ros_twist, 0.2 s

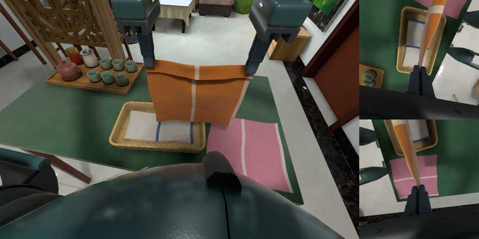R 413 -76 280, 0 -1 -100, 100 10 0, 3. L 390 146 281, 0 0 -100, -99 -10 0, 3. Base. Head 12 52. Camera 103 16 456, 60 13 -79, 21 -98 0

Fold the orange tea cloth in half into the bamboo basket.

right_twist: {linear: {x: -0.060, y: 0.095, z: -0.004}, angular: {x: 0.00, y: 0.00, z: 0.02}}
right_gripper: {position: 0.004}
left_twist: {linear: {x: -0.068, y: 0.097, z: -0.007}, angular: {x: -0.02, y: 0.02, z: 0.04}}
left_gripper: {position: 0.004}
cmd_vel: {linear: {x: 0.000, y: 0.000}, angular: {z: 0.00}}
head: {pan: 0.00, tilt: 0.00}
